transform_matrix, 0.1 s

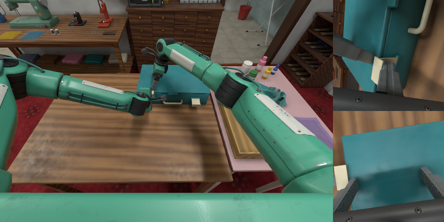R 755 73 115, 0 35 -94, 100 2 0, 109. L 657 84 92, 80 -14 -58, -58 0 -81, 0. Base. Head 0 52. Camera 124 0 636, 62 0 -78, 0 -100 0
right matrix: -0.015 1.000 -0.005 0.755 0.936 0.015 0.352 0.073 0.352 0.001 -0.936 0.115; gripper: 0.109
left matrix: -0.113 -0.585 0.803 0.657 -0.991 0.004 -0.136 0.084 0.076 -0.811 -0.580 0.092; gripper: 0.000
base: 0.000 0.000 0.000
head: 0.001 0.901

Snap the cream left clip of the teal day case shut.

right matrix: -0.015 1.000 -0.006 0.753 0.937 0.016 0.348 0.075 0.348 -0.001 -0.937 0.093; gripper: 0.110
left matrix: -0.110 -0.580 0.807 0.670 -0.991 0.002 -0.134 0.084 0.077 -0.814 -0.575 0.090
